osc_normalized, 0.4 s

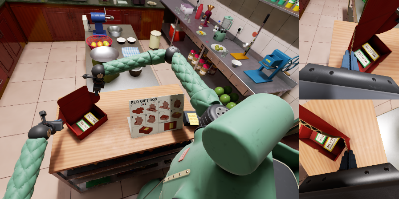R 841 -252 199, 17 12 -98, 58 -82 0, 2. L 890 36 177, 42 -63 -65, -83 -55 0, 2. Base. Camera 257 257 1006, 21 -63 -75, -88 -45 13

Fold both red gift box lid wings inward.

[-0.063, 0.122, -0.004, -0.013, -0.041, -0.697, 1.00, -0.119, -0.110, -0.009, -0.018, -0.023, 0.685, 1.00, 0.000, 0.000, 0.000]
